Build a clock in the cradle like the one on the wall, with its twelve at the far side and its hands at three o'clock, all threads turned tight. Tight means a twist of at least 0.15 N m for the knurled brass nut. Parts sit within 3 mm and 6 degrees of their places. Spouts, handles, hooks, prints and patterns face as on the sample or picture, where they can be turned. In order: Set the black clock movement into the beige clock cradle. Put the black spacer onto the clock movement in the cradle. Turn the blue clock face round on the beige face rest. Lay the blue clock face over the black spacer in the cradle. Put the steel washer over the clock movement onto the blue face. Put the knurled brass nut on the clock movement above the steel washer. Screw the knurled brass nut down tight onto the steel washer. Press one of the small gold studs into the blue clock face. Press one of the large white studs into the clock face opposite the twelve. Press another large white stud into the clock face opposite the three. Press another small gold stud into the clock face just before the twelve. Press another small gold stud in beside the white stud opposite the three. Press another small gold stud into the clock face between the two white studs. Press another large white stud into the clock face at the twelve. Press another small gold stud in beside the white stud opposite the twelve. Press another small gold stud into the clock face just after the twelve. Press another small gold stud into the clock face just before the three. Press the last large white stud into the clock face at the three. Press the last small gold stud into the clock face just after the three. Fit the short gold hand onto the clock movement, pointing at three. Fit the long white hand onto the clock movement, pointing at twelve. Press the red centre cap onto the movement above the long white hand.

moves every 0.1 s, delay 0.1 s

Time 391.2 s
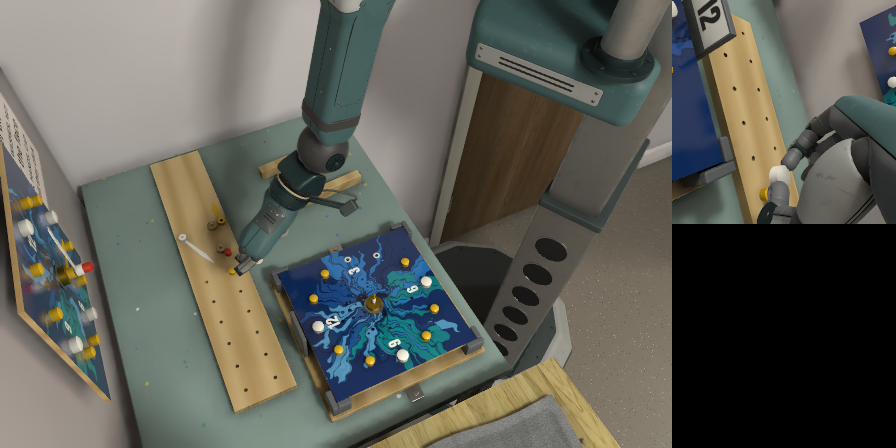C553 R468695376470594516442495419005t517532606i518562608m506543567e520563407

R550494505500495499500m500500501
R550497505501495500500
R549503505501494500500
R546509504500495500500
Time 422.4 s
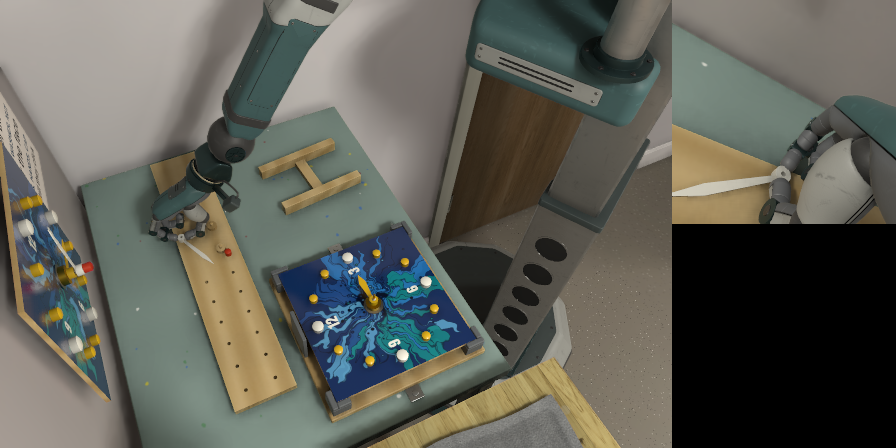C553 R429709394499599487401497486002t518535605i518560607m506544567e508588425

R511488495500499500500
R522487490500497500500
R534484484500495500500
R544482480500494500500
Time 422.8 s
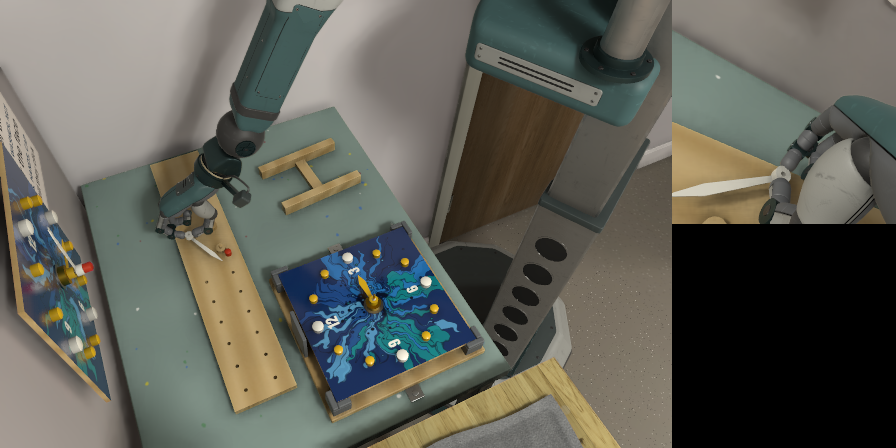C553 R436704392499599487402496483002t518535605i518560607m506544567e509581423

R548482479500494500500
R549484477500493499500
R549486476500492499500
R550487476500492499500
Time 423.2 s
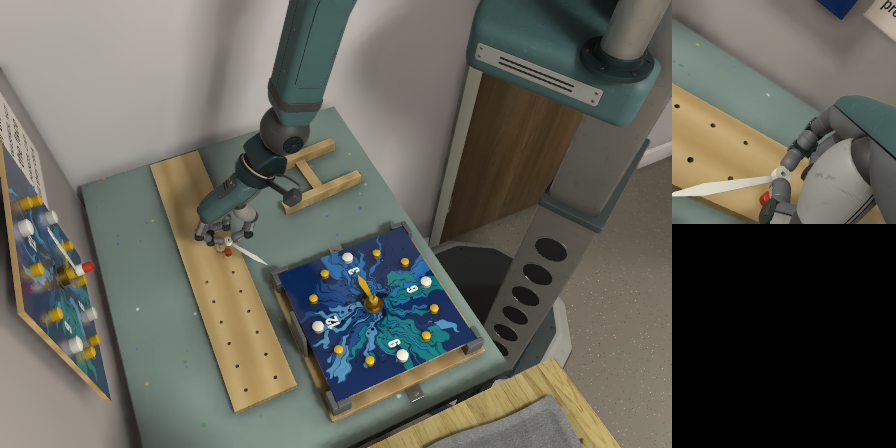C553 R456697383500599487404496473002t518535605i518560607m506544567e514567417

R550487476500492499500
R550488476500491500500
R550490476500490500500
R551492475500490499500
